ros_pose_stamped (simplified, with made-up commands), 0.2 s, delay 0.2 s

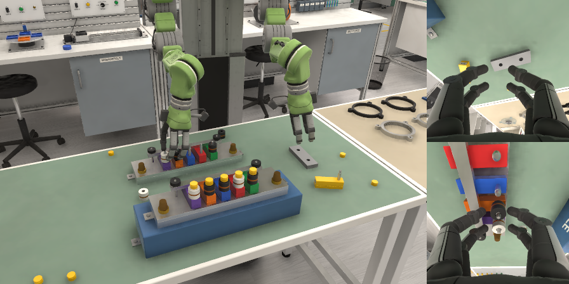R 448 -224 81, 3 -21 -98, 98 18 0, 36, tips 18 -28 147, 18 24 147, -18 27 147, -18 -27 147. L 479 178 114, 5 21 -98, -98 20 0, 34, tips 18 25 147, 18 -25 147, -18 -24 147, -18 25 147. Base. Camera 1384 -276 680, -84 16 -52, 19 98 0
right_pose: {position: {x: 0.4484, y: -0.2239, z: 0.0808}, orientation: {x: 0.635, y: 0.765, z: -0.071, w: 0.082}}
right_gripper: {position: 0.0364}
right_thumb: {thumb_x: 0.0183, thumb_y: -0.0282, thumb_z: 0.1468}
right_index: {index_x: 0.0184, index_y: 0.0242, index_z: 0.1466}
right_middle: {middle_x: -0.0184, middle_y: 0.0269, middle_z: 0.1466}
right_ring: {ring_x: -0.0184, ring_y: -0.0268, ring_z: 0.1466}
left_pose: {position: {x: 0.4789, y: 0.1778, z: 0.1136}, orientation: {x: -0.628, y: 0.771, z: 0.068, w: 0.085}}
left_gripper: {position: 0.0340}
left_thumb: {thumb_x: 0.0183, thumb_y: 0.0251, thumb_z: 0.1467}
left_index: {index_x: 0.0184, index_y: -0.0249, index_z: 0.1466}
left_middle: {middle_x: -0.0184, middle_y: -0.0244, middle_z: 0.1465}
left_ring: {ring_x: -0.0184, ring_y: 0.0250, ring_z: 0.1466}
base: {forward: 0.0000, left: 0.0000, turn_left: 0.000}

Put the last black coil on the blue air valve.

right_pose: {position: {x: 0.4286, y: -0.2068, z: 0.1239}, orientation: {x: 0.668, y: 0.736, z: -0.075, w: 0.079}}
right_gripper: {position: 0.0381}
right_thumb: {thumb_x: 0.0183, thumb_y: -0.0272, thumb_z: 0.1468}
right_index: {index_x: 0.0184, index_y: 0.0271, index_z: 0.1466}
right_middle: {middle_x: -0.0184, middle_y: 0.0269, middle_z: 0.1465}
right_ring: {ring_x: -0.0184, ring_y: -0.0260, ring_z: 0.1466}
left_pose: {position: {x: 0.4788, y: 0.1778, z: 0.1137}, orientation: {x: -0.628, y: 0.771, z: 0.068, w: 0.085}}
left_gripper: {position: 0.0342}
left_thumb: {thumb_x: 0.0188, thumb_y: 0.0246, thumb_z: 0.1461}
left_index: {index_x: 0.0184, index_y: -0.0252, index_z: 0.1466}
left_middle: {middle_x: -0.0184, middle_y: -0.0248, middle_z: 0.1466}
left_ring: {ring_x: -0.0184, ring_y: 0.0247, ring_z: 0.1467}
base: {forward: 0.0001, left: 0.0002, turn_left: 0.000}
